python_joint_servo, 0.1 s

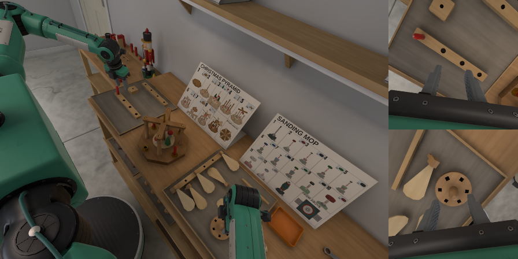R joints 89 80 -99 118 -96 83 -97, 458 -439 85, -1 -4 -100, -71 -71 4, 50. L joints 120 71 -124 123 86 -77 75, 494 372 156, 15 6 -99, 42 -91 1, 42. Torso joints 616. Base. Camera 181 -432 773, 52 42 -74, 74 -65 14
right.servo_j([1.561, 1.401, -1.735, 2.060, -1.679, 1.449, -1.688])
right.gripper.move(0.050)
left.servo_j([2.096, 1.239, -2.159, 2.147, 1.503, -1.350, 1.311])
left.gripper.move(0.042)
torso.move(0.616)
base.move(0.000, 0.000, 0.000)

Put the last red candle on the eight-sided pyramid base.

left.servo_j([2.083, 1.451, -2.122, 2.189, 1.349, -1.313, 0.966])
